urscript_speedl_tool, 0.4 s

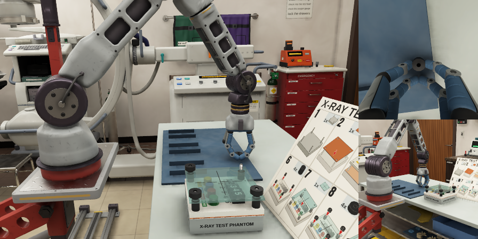R 193 380 924, 0 100 0, 99 0 -12, 21, tips 18 -17 147, 18 20 147, -18 7 143, -18 -5 143. Base. Camera 405, -1 26 97, 100 3 0

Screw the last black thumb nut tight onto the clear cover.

speedl(in_tool([-0.021, 0.001, -0.037, 0.00, 0.00, -0.15]), a=5)
rq_move(243)
set_thumb([0.000, 0.000, 0.000])
set_index([0.000, 0.000, 0.000])
set_middle([0.000, 0.000, 0.000])
set_ring([0.000, 0.000, 0.000])
set_base([0.000, 0.000, 0.000])
